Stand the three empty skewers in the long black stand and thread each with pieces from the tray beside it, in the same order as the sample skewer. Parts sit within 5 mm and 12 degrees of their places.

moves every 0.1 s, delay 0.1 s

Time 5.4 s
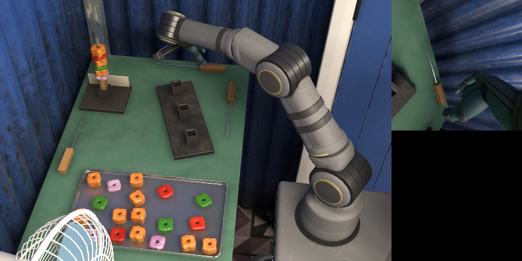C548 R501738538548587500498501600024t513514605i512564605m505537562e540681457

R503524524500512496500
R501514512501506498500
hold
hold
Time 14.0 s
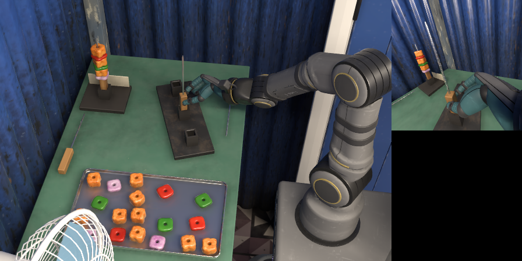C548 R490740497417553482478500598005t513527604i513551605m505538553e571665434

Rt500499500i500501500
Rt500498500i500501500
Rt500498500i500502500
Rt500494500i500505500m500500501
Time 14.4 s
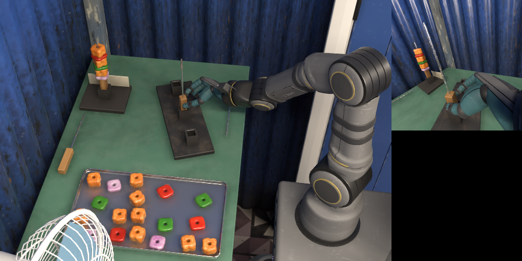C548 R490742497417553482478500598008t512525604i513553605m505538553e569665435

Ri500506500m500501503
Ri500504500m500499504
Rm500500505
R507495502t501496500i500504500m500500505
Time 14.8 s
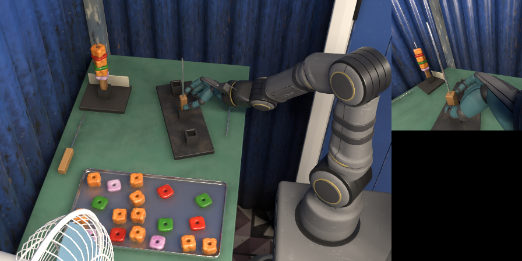C548 R490742497417553482478500598016t512520604i513559605m505538556e569665435

R519487505500499499500t501495500i500505500m500500503
R528480509501496496500m500500502
R529480512502491491500m500499503
R525484514504487487500
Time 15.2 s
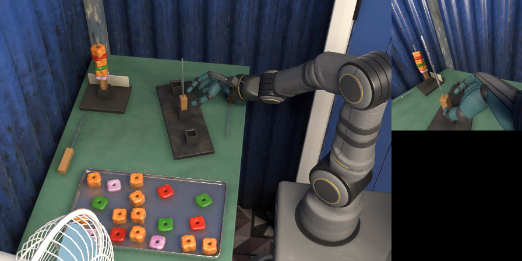C548 R496737499419555480476500597023t513515604i513564605m505538560e573665432

R520489515505484484500
R518492515506483483500
R516493514507483483500
R516493514508483483500
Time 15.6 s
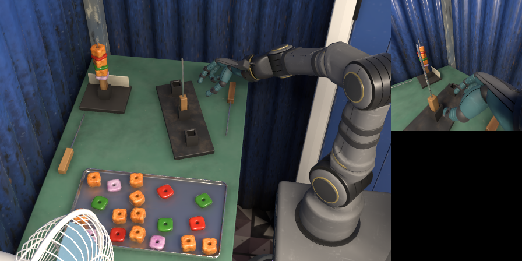C548 R504733504436571470457499590023t513515604i513564605m505537562e574665432

R516494513509484483500
R515494513509484484500
R515494512510484485500
R515494512510483486500
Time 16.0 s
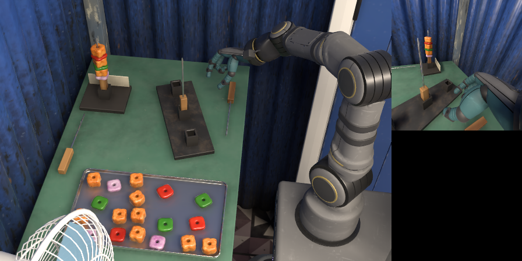C548 R510732508456584468441500581023t513515604i513564605m505537562e572665435

R515493512511483486500
R514494512512483487500
R513495511513483487500
R512498510513483488500
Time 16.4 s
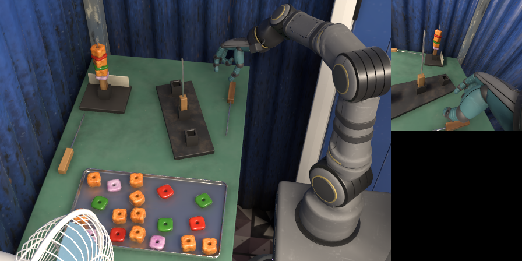C548 R514730511473592472428500569023t513515604i513564605m505537562e571665437

R511501508513483488500
R509504507514484489500
R507507505515484490500
R504511503515484491500
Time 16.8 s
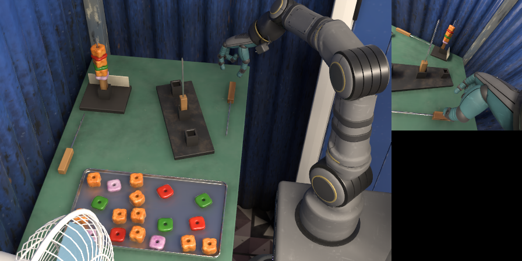C548 R519731515490598484416500554023t513515604i513564605m505537562e570666438

R501515500515483492500
R500519499516483492500
R499521498516483493500
R499522498517483494500
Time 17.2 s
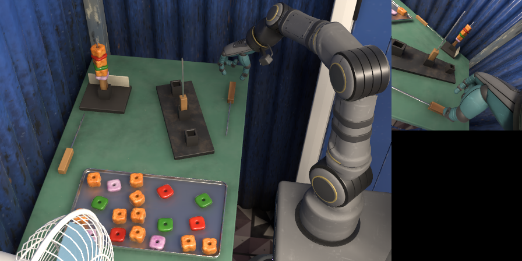C548 R520737515501600503406500535023t513515604i513564605m505537562e570666438

R499522498517484495500
R499521498516485496500
R499518498514487497500
R500513498510490498500
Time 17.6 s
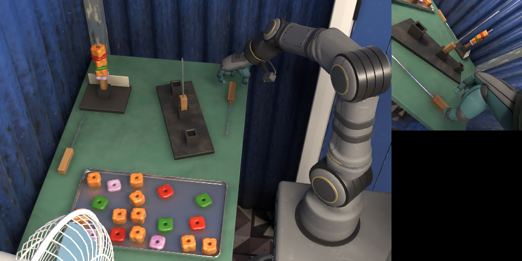C548 R520744515504597522402500518023t513515604i513564605m505537562e570665437

R500508499
R500503500
hold
hold
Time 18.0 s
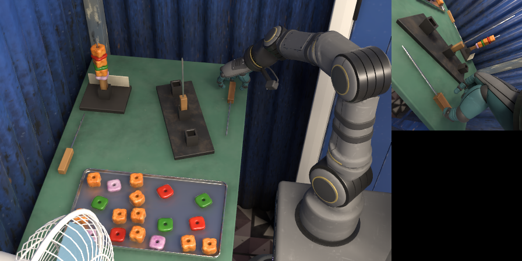C548 R520746515503596527401500513023t513515604i513564605m505537562e570665437

R499509501
R498519501t500503500i500497500
R498526501t500505500i500495500
R498526501i500495500
R499518501t500504500i500495500
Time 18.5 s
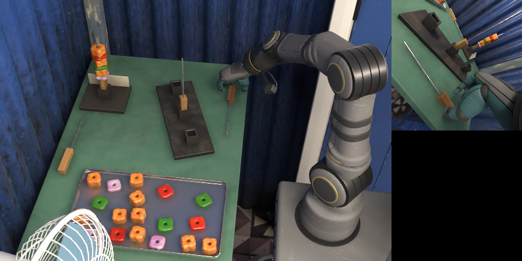C548 R520750516503596527401500513020t513517604i513562605m505537562e568666439

R499510501t500503500i500495500
Rt500503500i500495500
Rt500503500i500495500
Rt499503500i500495500
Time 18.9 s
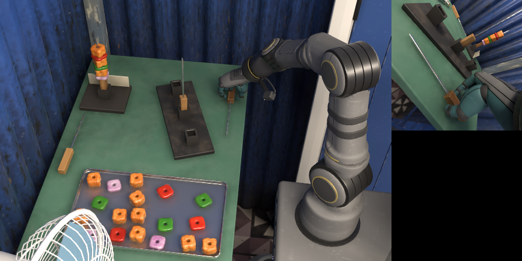C548 R519755516503596527401500513012t513521604i513555606m505537562e566666441

Rt499503500i500494500
Rt499503500i500494500
Rt500501501i500497500
Rt501509498i502490496m500500499
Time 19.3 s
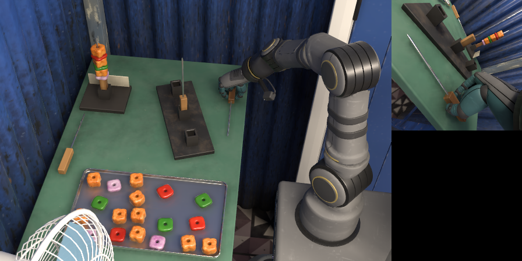C548 R519755516503596527401500513008t512524604i513551606m505537562e566666441

Rt502519493i503481491m500500497
Rt503527489i505475487
Rm500500497
R500492500499501500500t503526489i505475488m500500497
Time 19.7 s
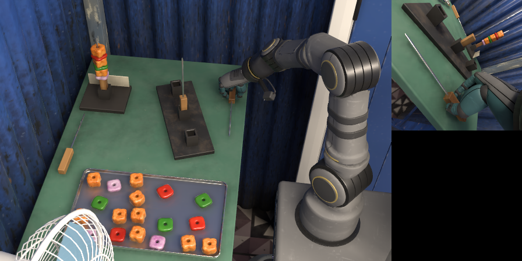C548 R519755516503596527401500513005t513525604i513548605m505537560e566666441

R499478501496503500500
R499462502491507502500m500500497
R499452502487511503500
R500447503483514504500
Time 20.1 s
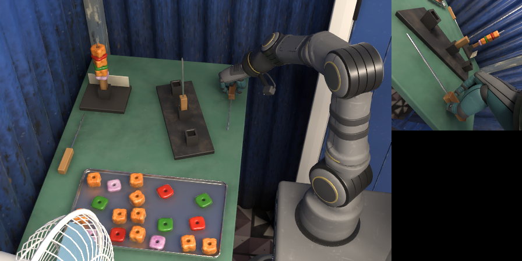C548 R519748516503598521402500517005t513526604i513549606m505537556e569666439

R501446502482515504500i505474487m500500498
R501446503481515505500
R501446503481515506500
R499447503482515507500m500501498
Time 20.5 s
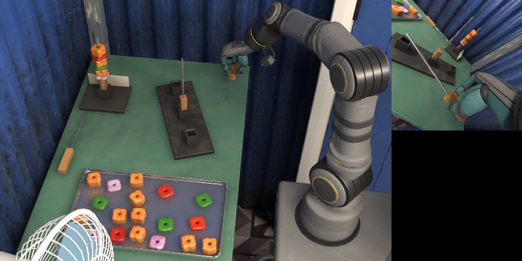C548 R519730516500600501406500533005t513526604i514549606m505537554e570666438

R497449503482515508500
R491453503483515509500
R484457504483515510500
R475462505484515511500
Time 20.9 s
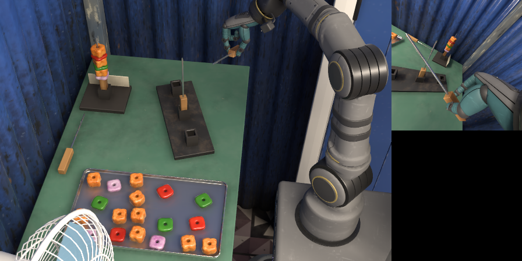C548 R518715516491598484412500547005t512526604i514549606m505538553e569666439

R467467505484515511500
R460471506484515512500
R457474506485515513500
R455475506486515514500
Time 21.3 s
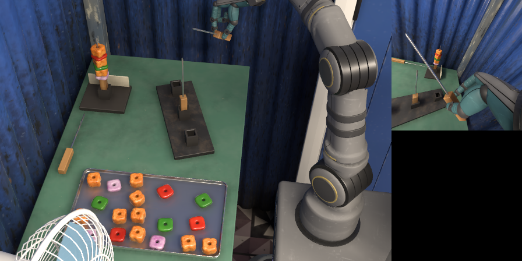C548 R508703517476592468421500562005t512526604i514549606m505538553e565667444

R455475505487515514500
R458480505487515514500
R463489505488515515500
R471503504488515516500
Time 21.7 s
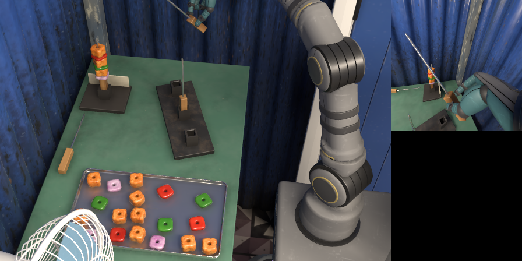C548 R492694519454579460435501576005t512526604i514549606m505538553e560669447

R480519502489515517500
R489533501490515517500
R496545500491515517500
R500552499491515517500
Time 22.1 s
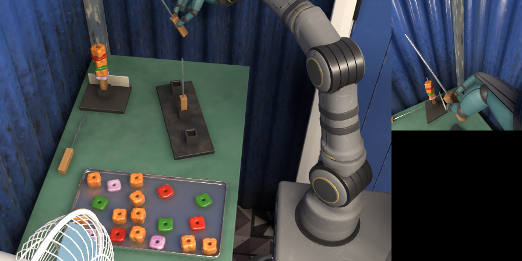C548 R484699520433563460448500586005t512526604i514549606m505538553e562668445

R501556499491515517500t505525490
R502557499492515517500
R502557499493515517500
R502553499494515516500
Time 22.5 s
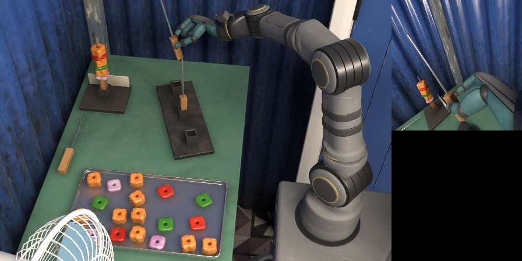C548 R484717519417544467463500593005t514526604i514549606m505538553e562668445

R502545499496513515500
R501533500498510511500
hold
R500507501
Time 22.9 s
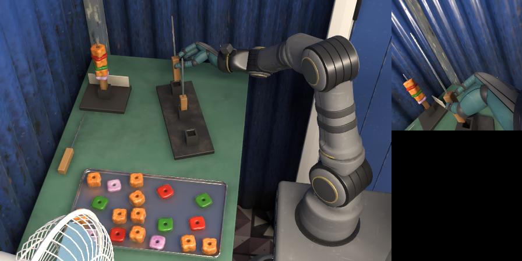C548 R484730519407530477475500597005t514526604i514549606m505538553e558670449

hold
hold
hold
R499501500501500500500
R499502501502500500500
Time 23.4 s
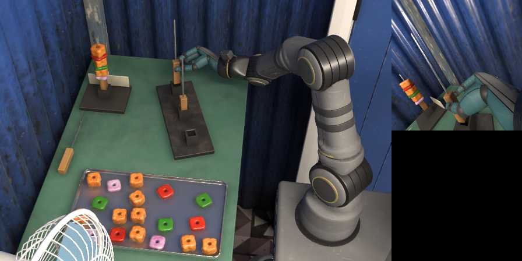C548 R484732519406528479478500597005t514526604i514549606m505538553e557670450

R499504501
R500504500
R500504500
R500504500
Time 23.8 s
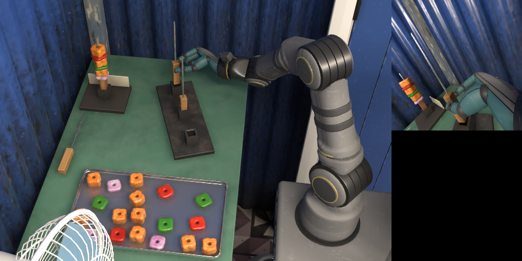C548 R484733520406528479478498597005t514526604i514549606m505538553e557670451

R500505500t502525489
R500505500
hold
hold
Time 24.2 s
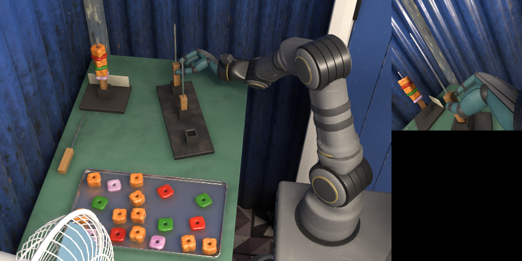C548 R484735520406528479478498597005t514526604i514549606m505538553e556671452

hold
hold
R499508500
R499515500
R499520500
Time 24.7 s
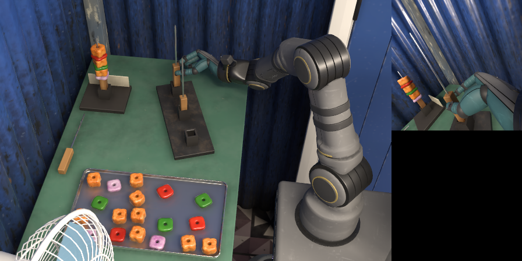C548 R484735520406528479478498597005t513526604i514549606m505538553e556671452

R500519501t502519493i504480491
R500513500t501507499i501493498
R500508500t500499500i500501500
Rt500499500i500501500
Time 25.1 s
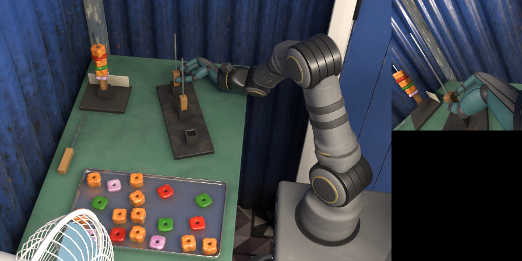C548 R484741520406528479478498597006t513525604i513549606m505538553e553673455

Rt500499500i500502500
Rt500498500i500502500
Rt500495499i500507499m500500501
Rt500494500i500508500m500499505
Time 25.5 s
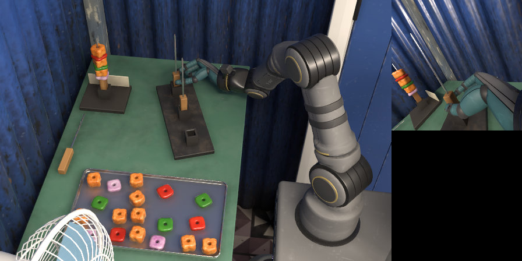C548 R484742520406528479478498597010t513522604i513552606m505538553e552674456

Rt500497500i500506500m500499504
Rm500499506
R506494502t500499500i500502499m500500505
R517484504500499499500m500500504
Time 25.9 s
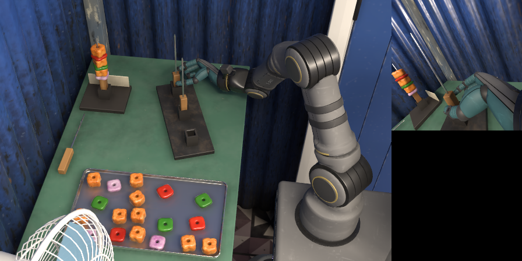C548 R485742520406528479478498597017t513518604i513560605m505537560e553674455

R524468506500497499500i500502500m500500503
R521451506500493498500
R513438505501490497500
R505431503501488495500
